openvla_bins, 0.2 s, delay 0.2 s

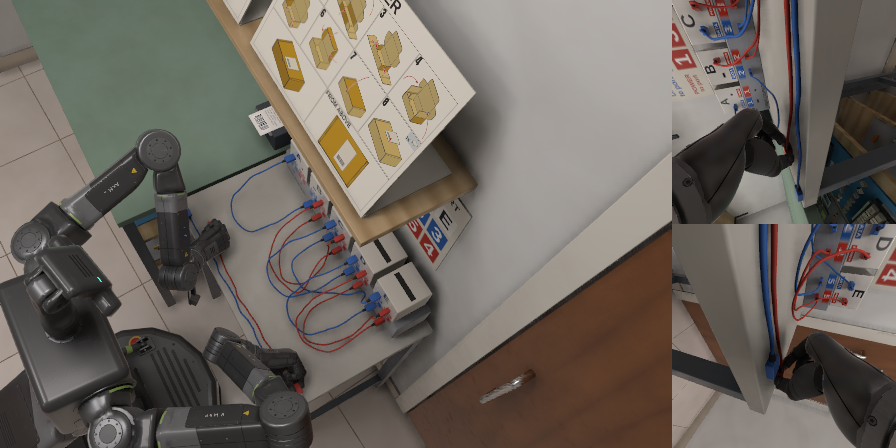R -99 398 1499, 43 87 25, 82 -49 29, 0, tips 15 38 124, 16 61 127, 6 44 72, -10 40 63, -21 40 57. L -337 15 1651, -30 -49 81, -95 25 -20, 0, tips 15 -37 124, 16 -59 127, 7 -44 72, -10 -41 63, -21 -40 57. Base. Camera 1544, 8 -41 -91

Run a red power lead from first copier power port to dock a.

131 121 120 128 126 126 0 128 128 128 128 128 128 128 128 127 128 128 127 127 128 127 129 126 123 129 128 129 0 128 128 128 128 129 128 128 128 127 128 128 127 128 127 127 128 128 128
